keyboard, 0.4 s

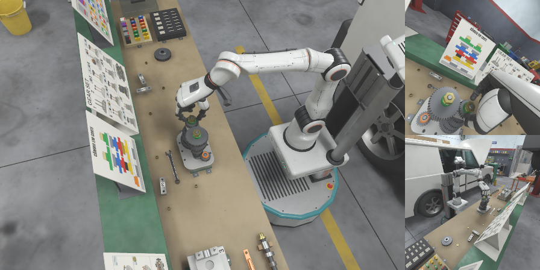R -36 1018 705, 0 100 0, -100 0 -9, 23, tips 21 36 176, 22 98 178, 9 62 105, -14 57 93, -30 56 85. Base. Camera 2060, 1 85 52, 100 -1 0

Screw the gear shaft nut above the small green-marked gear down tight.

> d21 r30 w5
